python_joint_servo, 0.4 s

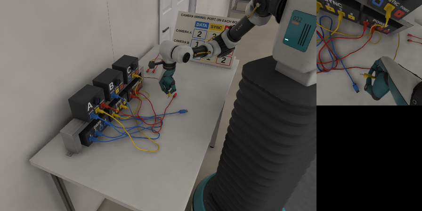R joints -8 39 117 38 -107 94, 308 -357 73, -18 55 -82, 14 -81 -57, 2, tips 17 35 106, 18 58 108, 6 45 62, -10 43 56, -22 42 51. Torso joints 452. Base. Camera 790 425 722, -37 -70 -62, -89 46 1
arm.servo_j([-0.145, 0.689, 2.049, 0.669, -1.865, 1.645])
arm.gripper.move(0.002)
arm.move_thumb(0.017, 0.035, 0.106)
arm.move_index(0.018, 0.058, 0.108)
arm.move_middle(0.006, 0.045, 0.062)
arm.move_ring(-0.010, 0.043, 0.056)
arm.move_little(-0.022, 0.042, 0.051)
torso.move(0.452)
base.move(0.000, 0.000, 0.000)

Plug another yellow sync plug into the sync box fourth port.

arm.servo_j([-0.140, 0.517, 2.083, 0.423, -1.873, 1.839])
arm.gripper.move(0.000)
arm.move_thumb(0.019, 0.039, 0.104)
arm.move_index(0.019, 0.053, 0.105)
arm.move_middle(0.006, 0.046, 0.062)
arm.move_ring(-0.011, 0.043, 0.056)
arm.move_little(-0.021, 0.042, 0.051)
